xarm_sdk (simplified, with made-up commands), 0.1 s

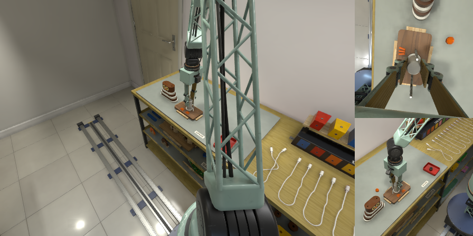R 598 -477 93, 0 0 -100, 1 -100 0, 36. Camera 41 154 727, 53 -50 -68, -68 -73 0
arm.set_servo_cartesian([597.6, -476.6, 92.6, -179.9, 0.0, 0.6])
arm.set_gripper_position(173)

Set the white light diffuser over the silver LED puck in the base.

arm.set_servo_cartesian([597.6, -476.6, 88.6, -180.0, -0.1, 0.6])
arm.set_gripper_position(147)
